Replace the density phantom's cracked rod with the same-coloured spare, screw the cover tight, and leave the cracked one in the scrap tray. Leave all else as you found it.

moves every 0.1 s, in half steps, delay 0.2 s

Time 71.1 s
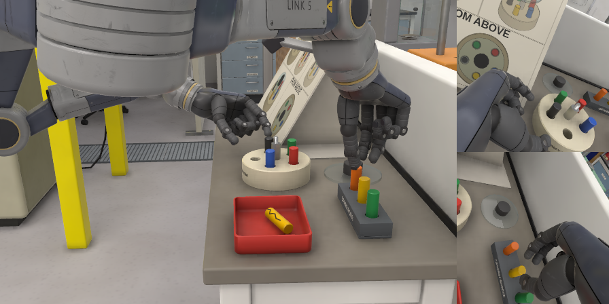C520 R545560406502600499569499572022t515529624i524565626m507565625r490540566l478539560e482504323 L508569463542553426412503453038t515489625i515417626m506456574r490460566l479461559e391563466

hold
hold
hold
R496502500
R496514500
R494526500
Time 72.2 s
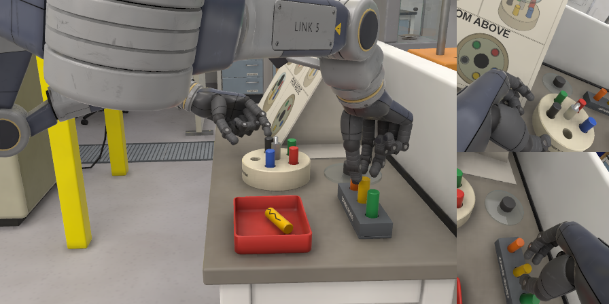C520 R546566406500600500567500574022t515529624i524565626m507565625r490540566l478539560e483507324 L508569463542553426412503453038t515489625i515417626m506456574r490460566l479461559e391564466

R498502500
hold
Rt500504500i500494500m500496500
hold
Rt500504500i500494500m500495500
Rt499504500i500495499m500495500
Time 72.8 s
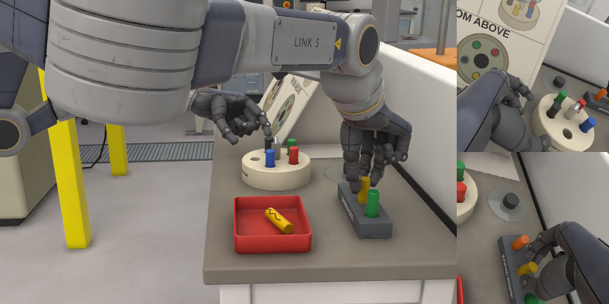C520 R546569406500600500566500575020t515529624i524564626m507564625r490540566l478539560e482509325 L508569463542553426412503453038t515489625i515417626m506456574r490460566l479461559e391564466

Rt499504500i500497500m500495500
Rt500502499i499498499m500499499
Rt501508497i499497499m499497498r500501498l501501498
Rt501513496i499495498m499495497r500500497
Rt501511497r500500497l501500497
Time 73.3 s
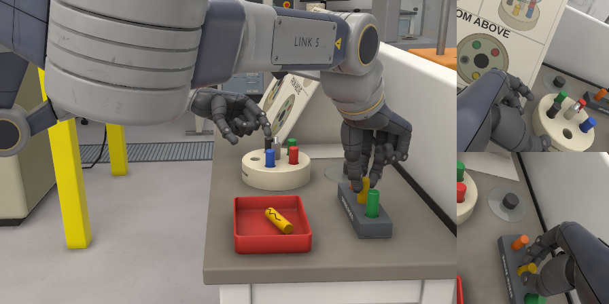C520 R546569406500600500566500575010t515533625i524557625m507559626r490540566l478539560e482509325 L508569463542553426412503453038t515489625i515417626m506456574r490460566l479461559e391564466

Rt500508498r500500497l501500497
Rt500507498r500500497
Rr500500497l500500498
Ri499497499r500500497l500500498
hold
